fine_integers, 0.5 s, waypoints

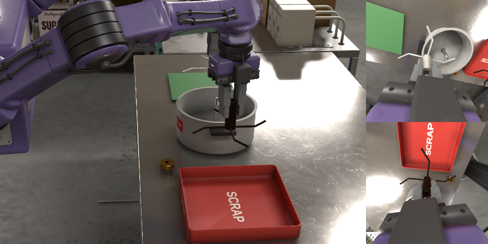R 555 -190 1069, 1 1 -100, -98 -20 -1, 22. L 579 83 1088, 0 0 -100, 0 -100 0, 23. Base. Camera 258 -1228 1616, 16 86 -48, 98 -17 2
55486,-19038,106867,-24275,19814,-22,2210,57878,8288,108778,-31381,-19,36,2298,0,0,0

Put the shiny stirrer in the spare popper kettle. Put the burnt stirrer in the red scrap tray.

54525,-29529,100204,-24315,19852,-17,22,57152,175,106590,-31418,-1,4,24,-19,0,1
